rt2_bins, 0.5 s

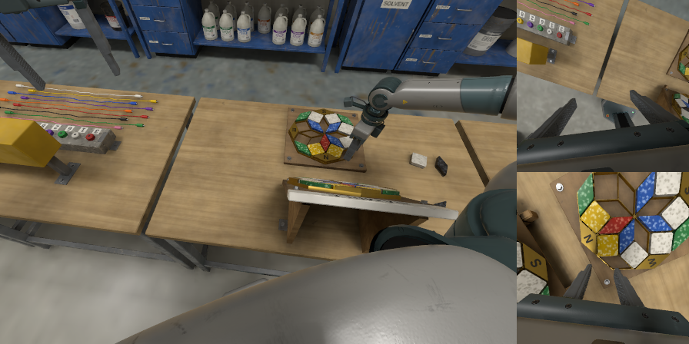R 482 -526 81, 1 0 -100, 49 -87 0, 53. L 621 173 469, 0 0 -100, 0 -100 0, 128. Base. Head -20 57. Camera 122 -26 735, 51 -19 -84, -34 -94 0

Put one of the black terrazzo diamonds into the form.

0 43 79 127 128 127 106 149 128 128 128 128 128 128 0 128 128 128 128 128
